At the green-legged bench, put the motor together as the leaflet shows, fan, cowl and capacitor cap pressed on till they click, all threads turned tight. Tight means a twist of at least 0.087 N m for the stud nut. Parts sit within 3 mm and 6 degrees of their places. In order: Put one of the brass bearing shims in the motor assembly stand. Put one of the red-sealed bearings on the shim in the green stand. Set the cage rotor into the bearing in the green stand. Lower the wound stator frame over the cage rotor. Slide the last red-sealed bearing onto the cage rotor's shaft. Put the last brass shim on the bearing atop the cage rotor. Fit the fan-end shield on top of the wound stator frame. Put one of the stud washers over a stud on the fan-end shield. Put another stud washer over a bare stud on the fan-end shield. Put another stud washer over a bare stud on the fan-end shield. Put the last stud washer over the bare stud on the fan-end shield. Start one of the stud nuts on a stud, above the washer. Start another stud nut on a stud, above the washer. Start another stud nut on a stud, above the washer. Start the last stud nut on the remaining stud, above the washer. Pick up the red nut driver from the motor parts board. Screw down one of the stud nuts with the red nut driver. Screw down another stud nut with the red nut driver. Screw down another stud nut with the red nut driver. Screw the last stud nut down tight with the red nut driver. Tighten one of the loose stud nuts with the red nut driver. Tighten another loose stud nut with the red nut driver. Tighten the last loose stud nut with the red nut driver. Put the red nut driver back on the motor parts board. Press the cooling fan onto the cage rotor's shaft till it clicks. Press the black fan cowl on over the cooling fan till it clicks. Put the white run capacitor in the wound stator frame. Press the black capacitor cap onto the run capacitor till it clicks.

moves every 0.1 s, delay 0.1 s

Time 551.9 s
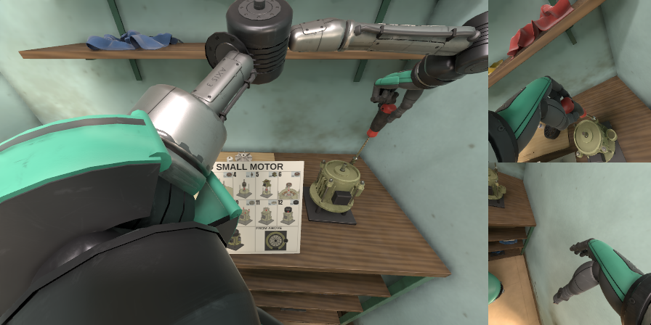C539 R609524184500600500576500565096t515488623i521606624m504606625r487607622l472604602e564535116 L600546363511598519504519402014t516473624i515433625m507455563r490457556l478458551e510505334 E557539

L501504501499561511500e456514521
L502504502499559511500e468517516
L502503502499555510500t503463484e481517511
L501502502499552509500
L501503502499551508500
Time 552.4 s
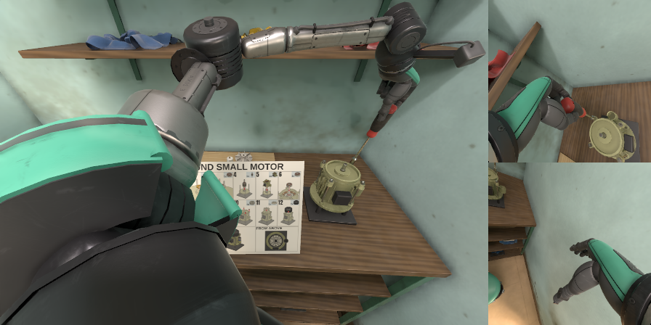C539 R609524184500600500576500565096t515488623i521606624m504606625r487607622l472604602e564535115 L600546363506599510415510448014t515473624i515433625m507455563r490457556l478458551e492510344 E557539

L501502502499550508500
L502502502500550509500
L502502501499546508500
L502502500499539507500
L501501500499523504500
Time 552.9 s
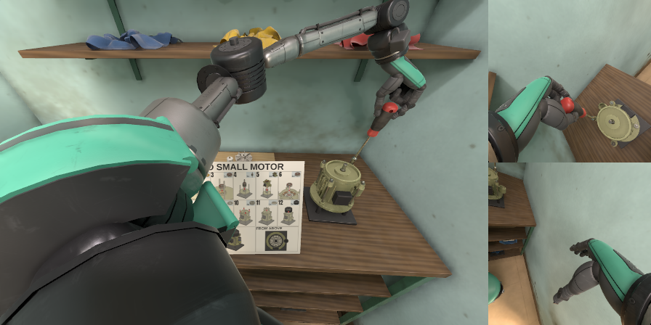C539 R609524184500600500576500565096t515488623i521606624m504606625r487607622l472604602e564535115 L600546363499600508407496536014t515473624i515433625m507455563r490457556l478458551e503517342 E557539

L500499499499506501500
L498498500499487498500
L498496501500474496500
L497496501500463494500
L498497499500455492500
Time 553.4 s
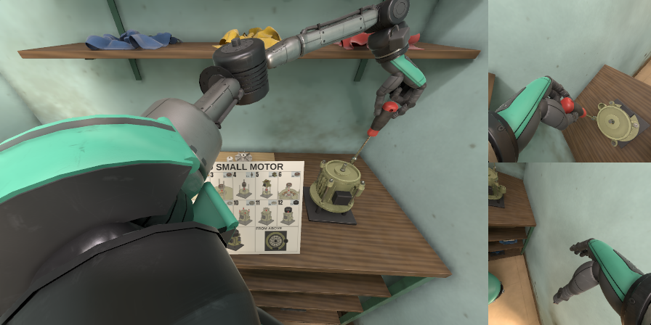C539 R609524184500600500576500565096t515488623i521606624m504606625r487607622l472604602e564535115 L600545363499600508404497526014t514473624i515433625m507455563r490457556l478458551e504517342 E557539

L499499498500450491500
L500500498500449490500e480486501
L500500498500449490500
L499500499500446490500
L499499500500443490500e522483488
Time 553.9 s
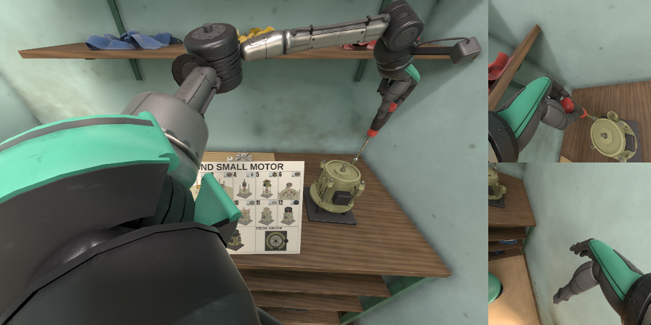C539 R609524184500600500576500565096t515488623i521606624m504606625r487607622l472604602e564535115 L600545363507599510418512443014t514473624i515433625m507455563r490457556l478458551e491512344 E557539

L500499500500441490500
L501499499501439490500
L501499498501438490500e554490470
L501499499501439490500
L500498499500447492500
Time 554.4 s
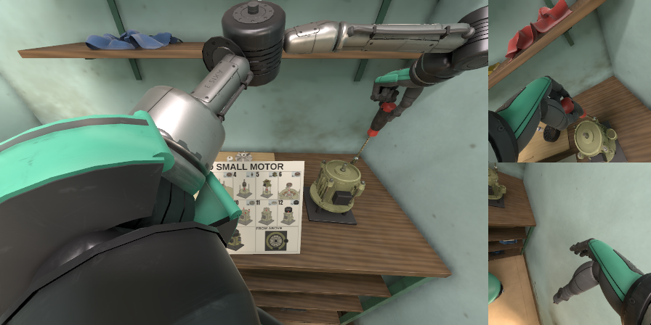C539 R609524184500600500576500565096t515488623i521606624m504606625r487607622l472604602e564535115 L600545363512597519510518402014t514473624i515433625m507455563r490457556l478458551e508506336 E557539

L499500497499459494500
L499500498500476497500e524506480
hold
L499499500500498500500
hold
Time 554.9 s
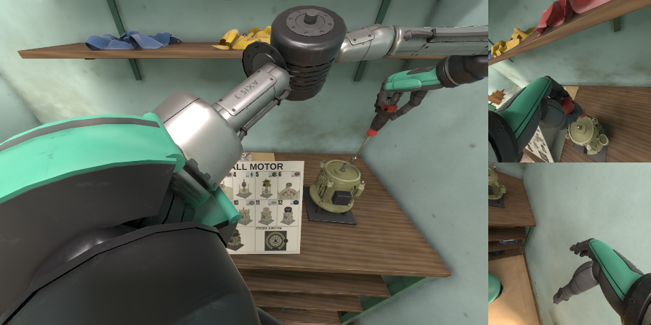C539 R609524184500600500576500565096t515488623i521606624m504606625r487607622l472604602e564535115 L600545363508597524556515419014t514473624i515433625m507455563r490457556l478458551e525508324 E557539

hold
hold
L500502500500504501500
L500504500500509501500
L499504500500515502500
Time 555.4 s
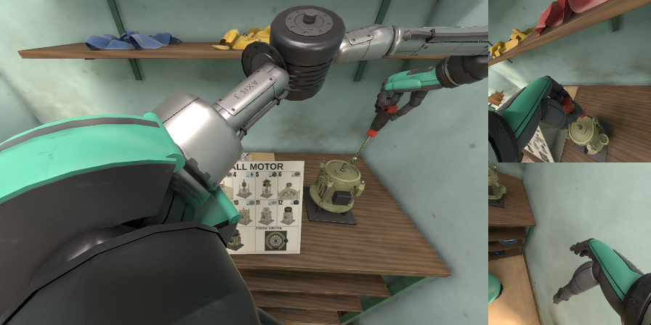C539 R609524184500600500576500565096t515488623i521606624m504606625r487607622l472604602e564535115 L600546363509597524553516417014t514473624i515433625m507455563r490457556l478458551e525508324 E557539

L498503500500518503500
L498502500500519503500
L500501500500519503500
L501502501500520503500
L501502501500520504500
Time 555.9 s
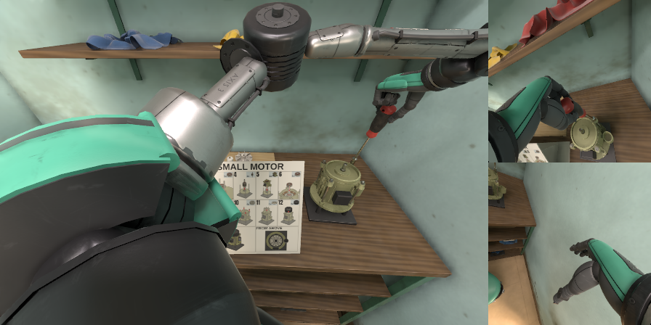C539 R609524184500600500576500565096t515488623i521606624m504606625r487607622l472604602e564535116 L600546363511597521524518405014t514473624i515433625m507455563r490457556l478458551e516507331 E557539

L500502501499520504500
L499502501499520504500
L499501501500520503500
L500500501500519503500
L500501500500519503500
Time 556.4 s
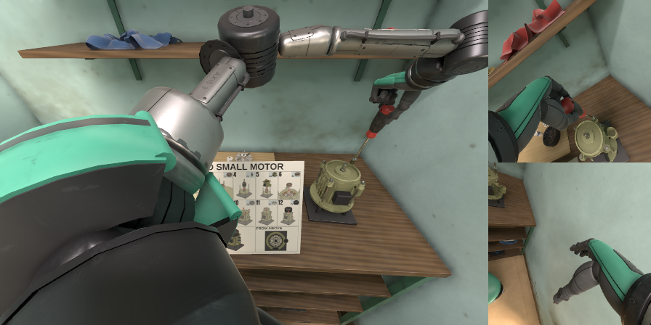C539 R609524184500600500576500565096t515488623i521606624m504606625r487607622l472604602e564535115 L600547363512598518488519402014t514473624i515433625m507455563r490457556l478458551e507507337 E557539

L500501500499520503500
L500501500499520503500
L500502501499520504500
L500502501500520504500
L500502501500520504500
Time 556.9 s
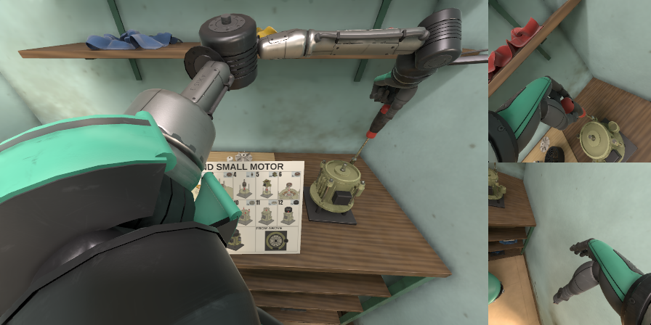C539 R609524184500600500576500565096t515488623i521606624m504606625r487607622l472604602e564535115 L600547363511598514455517412014t514473624i515433625m507455563r490457556l478458551e499509341 E557539

L500502500499519503500
L500502501499519503500
L500502501499519504500
L500502501499520504500
L500502501499520504500
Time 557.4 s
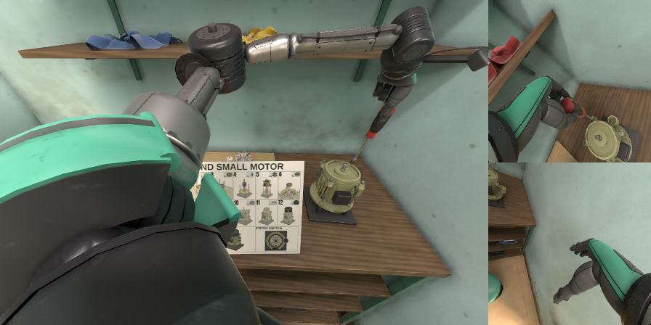C539 R609524184500600500576500565096t515488623i521606624m504606625r487607622l472604602e564535115 L600547363509599511429514431014t514473624i515433625m507455563r490457556l478458551e493512344 E557539

L501502501500520504500
L501502501500519504500
L500503501499519504500
L500503501499520504500
L500503501499520504500
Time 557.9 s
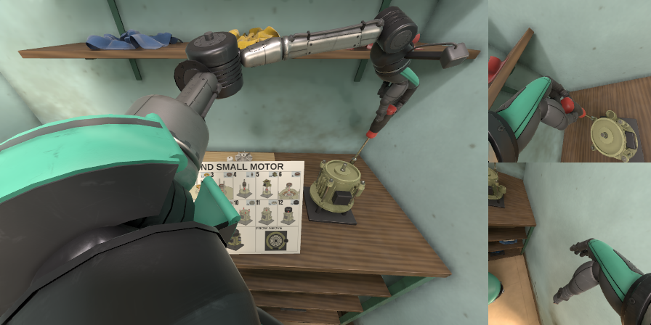C539 R609524184500600500576500565096t515488623i521606624m504606625r487607622l472604602e564535115 L600547363506599509408509462014t514473624i515433625m507455563r490457556l478458551e491515345 E557539

L501503501499519504500
L501502501499519504500
L501502501499520504500
L500503501500520504500
L500503500500520504500
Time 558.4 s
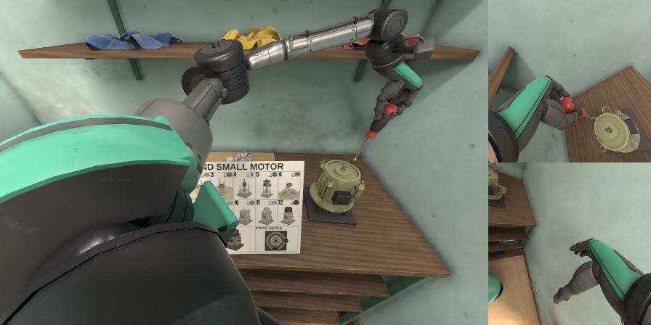C539 R609524184500600500576500565096t515488623i521606624m504606625r487607622l472604602e564535115 L600547363503600507400503496014t514473624i515433625m507455563r490457556l478458551e494518345 E557539

L500502500500520504500
L501502500499520505500
L501503501499519505500
L501503500500519504500
L501502500500519504500
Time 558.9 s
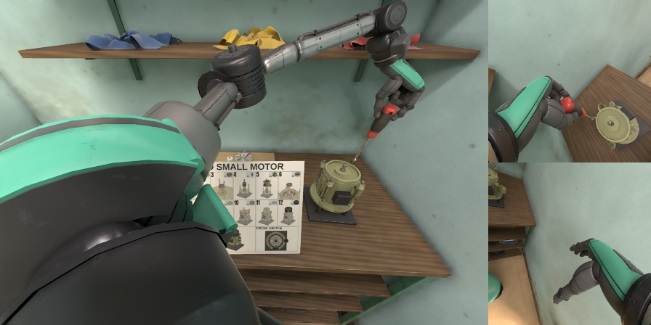C539 R609524184500600500576500565096t515488623i521606624m504606625r487607622l472604602e564535115 L600547363499600507405497530014t514473624i515433625m507455563r490457556l478458551e502520343 E557539

L500503500500517504500
L501502500500513503500
L500502500500508502500t506463484
hold
hold
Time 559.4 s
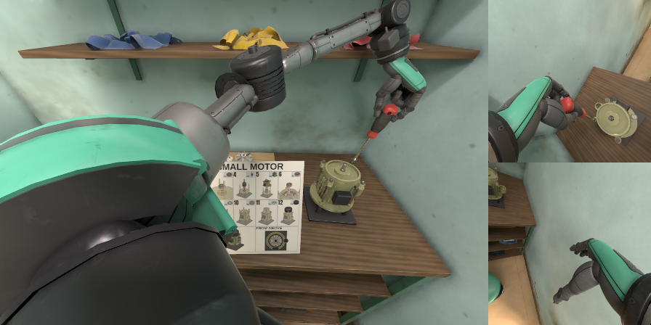C539 R609524184500600500576500565096t515488623i521606624m504606625r487607622l472604602e564535116 L601547363497600508414493551014t514473624i515433625m507455563r490457556l478458551e511519339 E557539

hold
L500496502499498500500
L500492503498494499500
L500492502498484497500
L498495500499473496500
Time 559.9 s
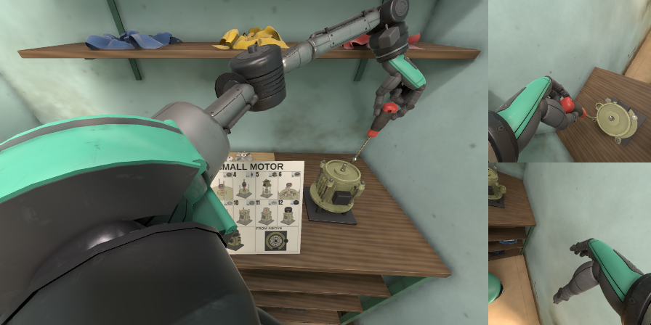C539 R609524184500600500576500565096t515488623i521606624m504606625r487607622l472604602e564535115 L600547364497600507413494549014t515473624i515433625m507455563r490457556l478458551e511519338 E557539

L497499499499461493500
L497500499499452491500e457497515
L497500498500449490500
L499499498500449491500
L500500497500448491500e493487498
